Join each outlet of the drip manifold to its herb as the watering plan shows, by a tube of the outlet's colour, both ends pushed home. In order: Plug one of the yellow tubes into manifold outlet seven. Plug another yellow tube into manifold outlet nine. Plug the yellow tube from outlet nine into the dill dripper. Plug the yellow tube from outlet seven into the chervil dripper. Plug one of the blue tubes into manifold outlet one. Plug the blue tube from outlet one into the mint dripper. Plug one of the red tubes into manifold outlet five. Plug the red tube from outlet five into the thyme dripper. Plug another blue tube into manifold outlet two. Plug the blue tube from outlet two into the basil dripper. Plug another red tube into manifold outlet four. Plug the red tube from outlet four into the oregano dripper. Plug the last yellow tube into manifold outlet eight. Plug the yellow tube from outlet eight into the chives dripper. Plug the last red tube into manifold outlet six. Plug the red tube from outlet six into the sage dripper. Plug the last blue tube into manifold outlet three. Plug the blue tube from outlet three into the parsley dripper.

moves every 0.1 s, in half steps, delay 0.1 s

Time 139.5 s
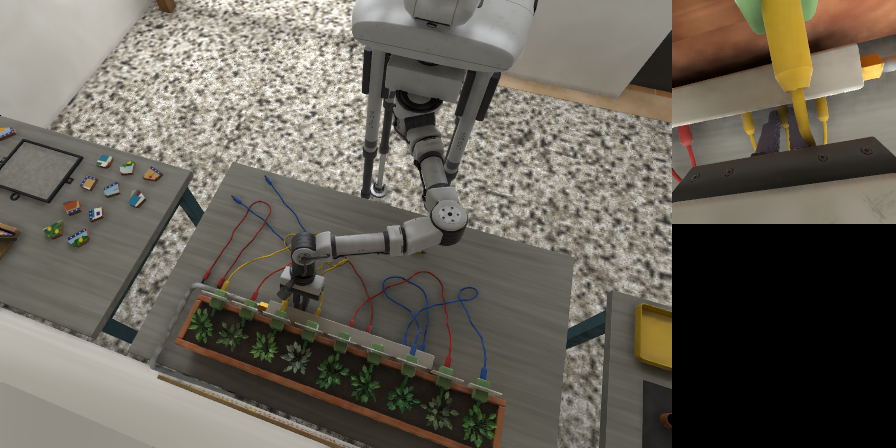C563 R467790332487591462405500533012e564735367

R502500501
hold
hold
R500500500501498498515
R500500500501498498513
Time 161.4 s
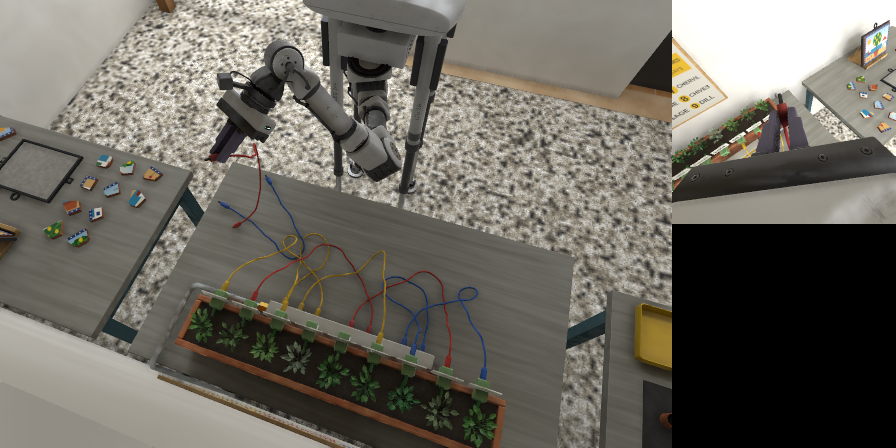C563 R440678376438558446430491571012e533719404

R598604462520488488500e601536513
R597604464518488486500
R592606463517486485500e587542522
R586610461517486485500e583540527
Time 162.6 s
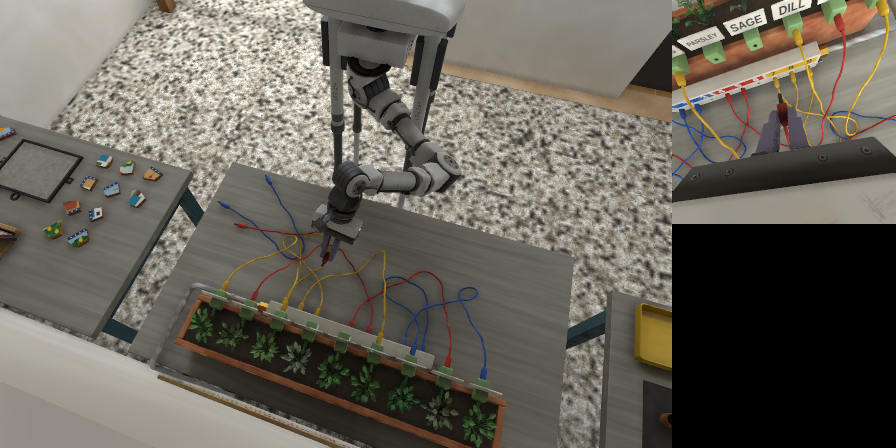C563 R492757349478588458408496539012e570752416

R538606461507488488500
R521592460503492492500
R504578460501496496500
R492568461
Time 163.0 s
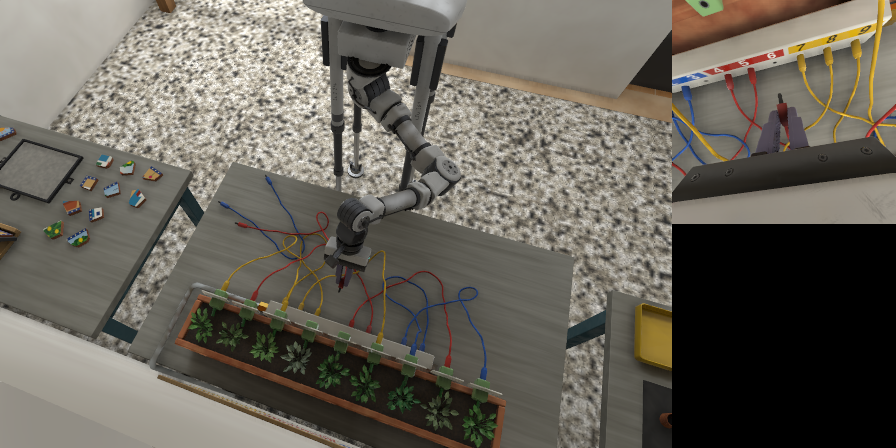C563 R497776341485591460406499533012e569759417

R488560463
R489550469
R493536477
R496520489
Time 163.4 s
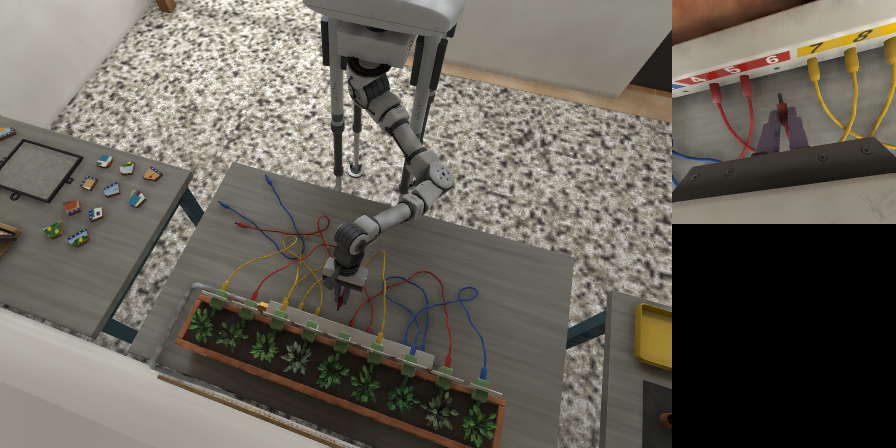C563 R494788334486591460406500533012e566762416

R497506498
hold
hold
hold
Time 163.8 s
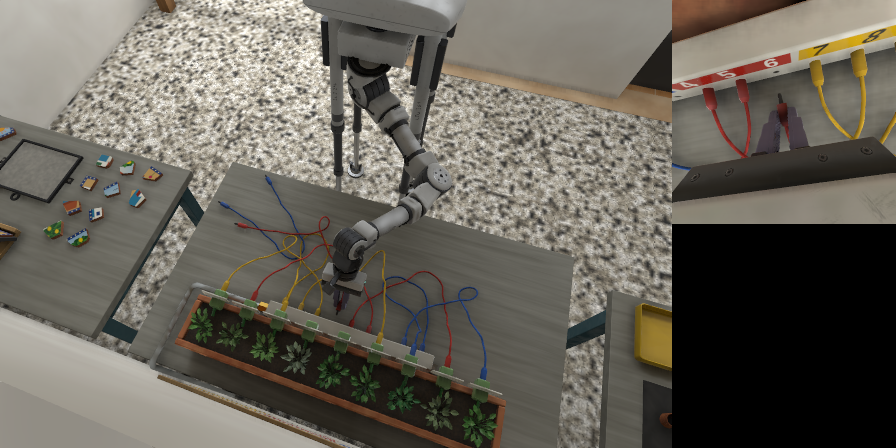C563 R494790333486591460406500533012e565763416

hold
hold
hold
hold
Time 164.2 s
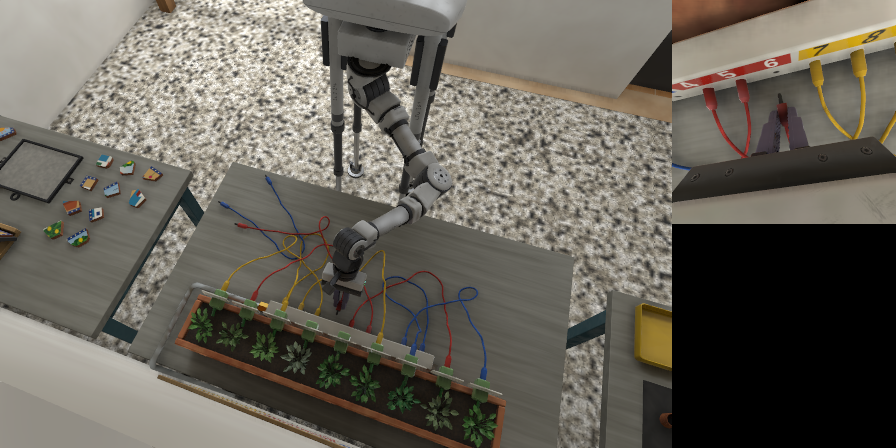C563 R494790333486591460406500533012e565763416

hold
R496500495
R494500488
R490500480
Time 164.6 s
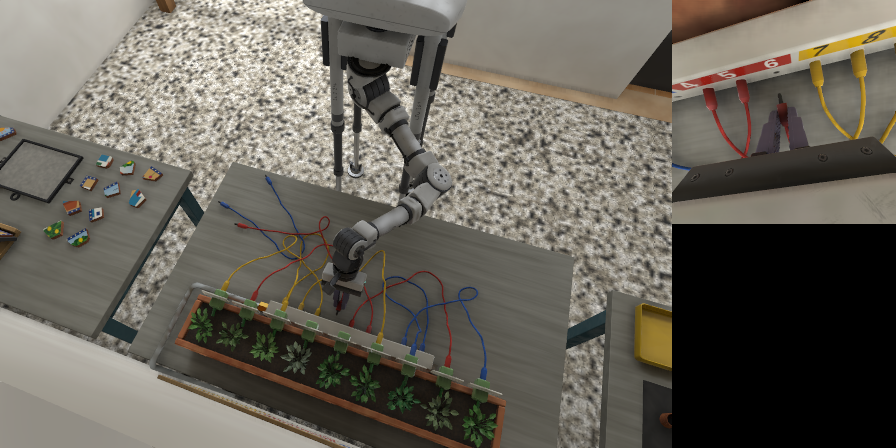C563 R493790332486591460406500533012e564762415

R488500473
R488500473
R492500478
R492500481
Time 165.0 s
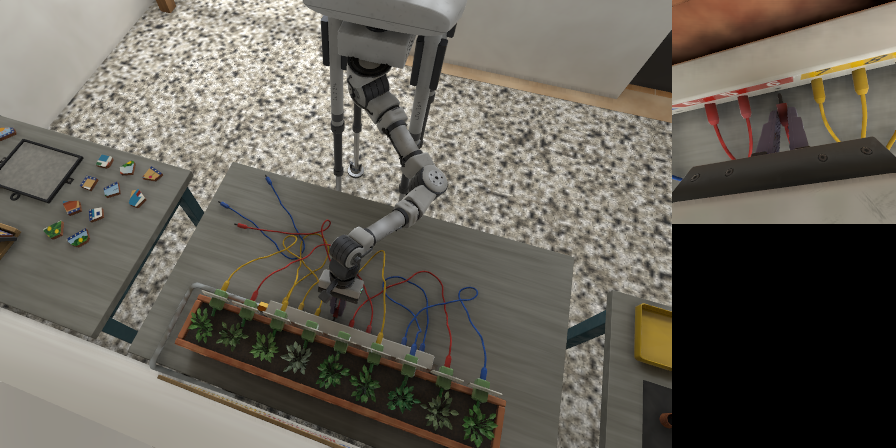C563 R491790327486591460406500533012e560761412

R494500482
R492502478
R493502479
R494502482
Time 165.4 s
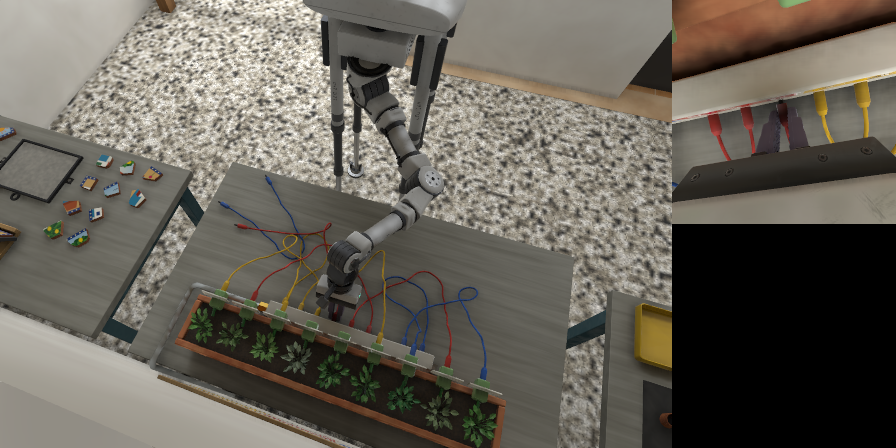C563 R490789323486591461406500533012e557759411

R495502486
R495502486
hold
hold
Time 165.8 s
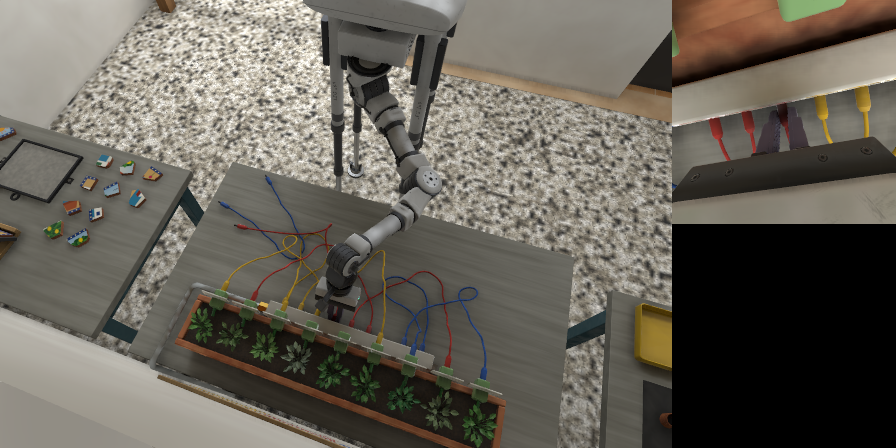C563 R490789323486591462406500533012e557759410

hold
hold
hold
hold
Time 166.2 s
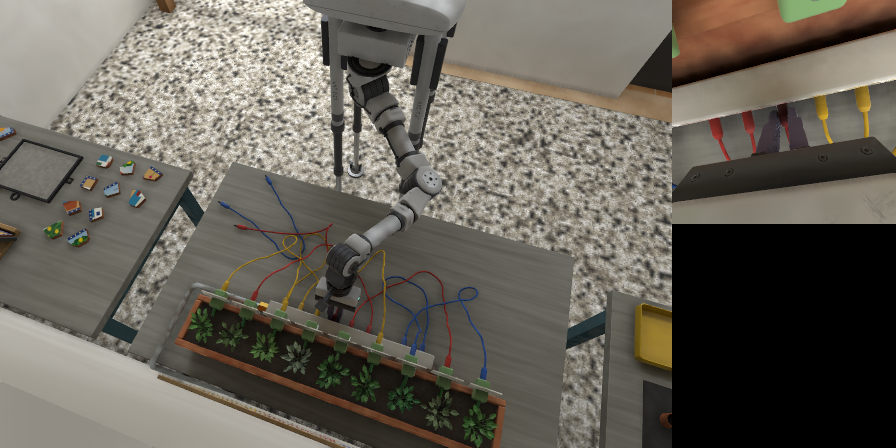C563 R490789323486591462406500533012e557759410

hold
R499504494e502510501
R502504501e506514505
R500502503
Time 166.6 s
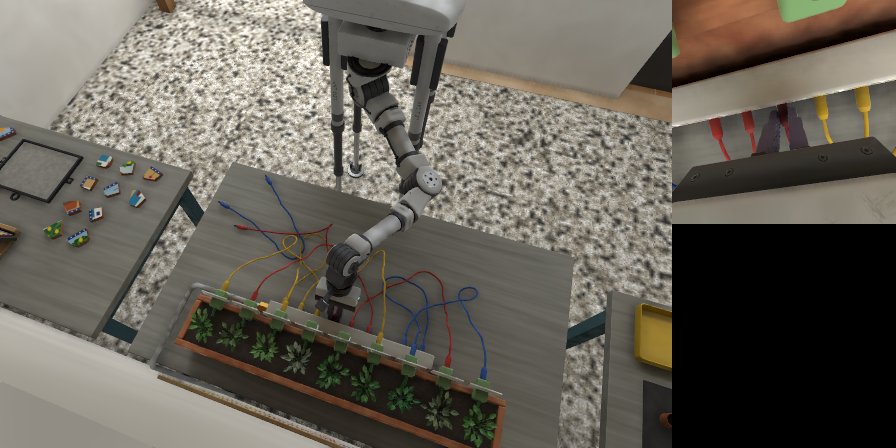C563 R490789323486591461406500533012e557760411

R500502503
hold
hold
R500502503503500500514
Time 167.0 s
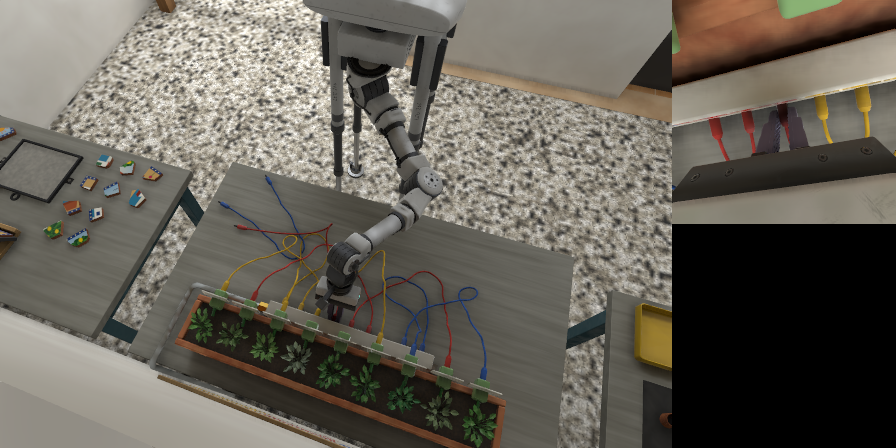C563 R490789323486590460406500533012e558760411

hold
hold
R502502501500500500500
hold
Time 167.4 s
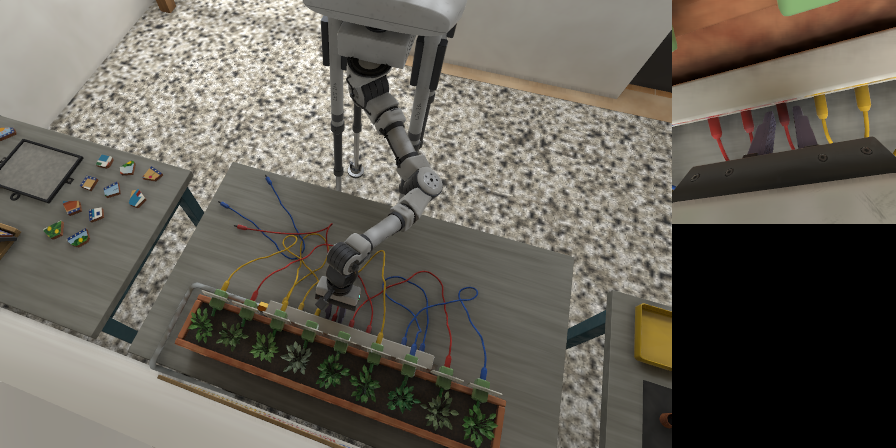C563 R490790324486591460406500533026e558760411

R500500500
R502492507
R505480516500502500500
R506460535501506498503
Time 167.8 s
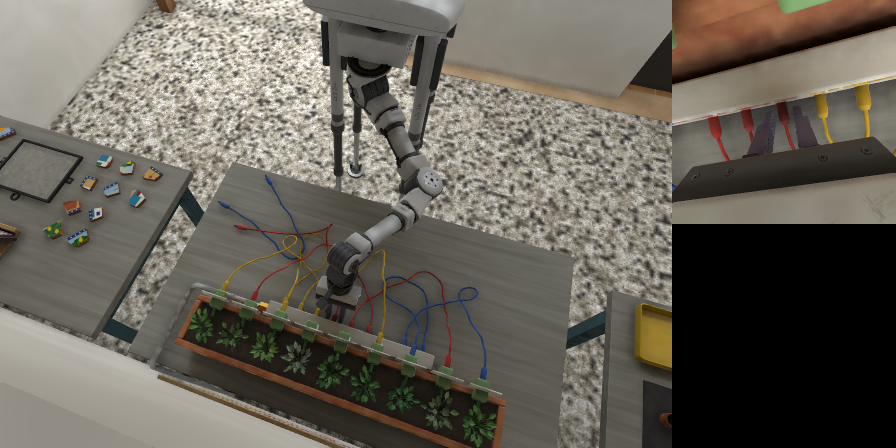C563 R490789325486591460406500533026e559760412

R503438555502512497500
R486426567505520496500
R457428575506530495500
R429442579508542493500
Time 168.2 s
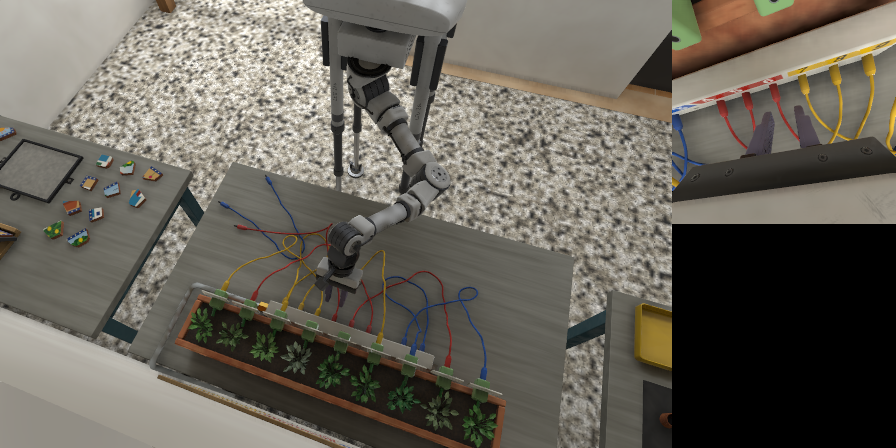C563 R487774339483592465412501547029e562754412

R413460582508552493500
R408476585509556495500e464490482
R406486589508560496500e455498480
R404494587507562498500e455506483
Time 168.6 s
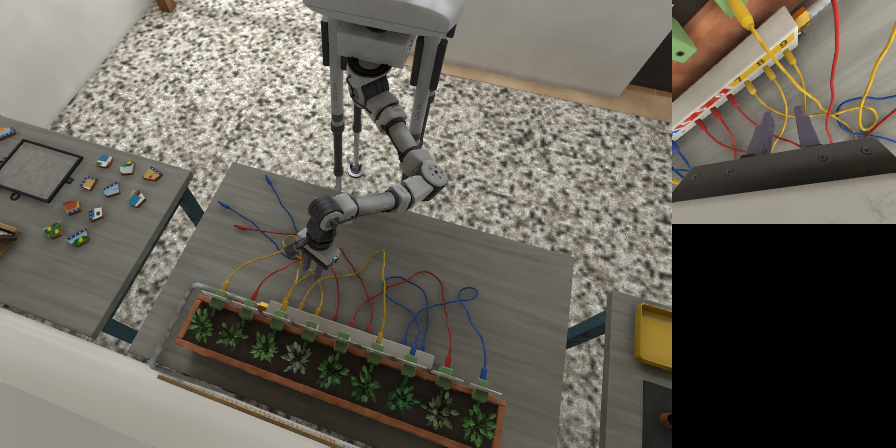C563 R468767357475594478438502578029e555751408

R405500586506562502500
R407506587505560504500
R410514587504558505500
R412524584501556508500
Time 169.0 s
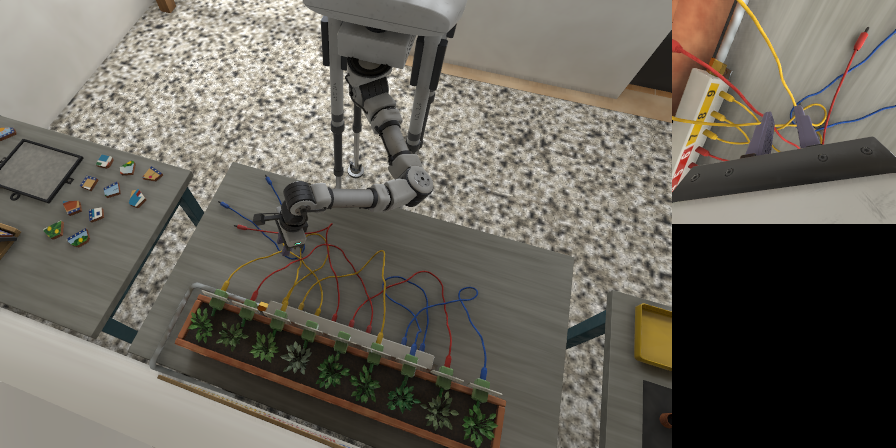C563 R448769376467594494479498598029e545753405

R417534577500550510500
R423544572500544510500
R428552566498540509500e460546502
R443550554499532507500
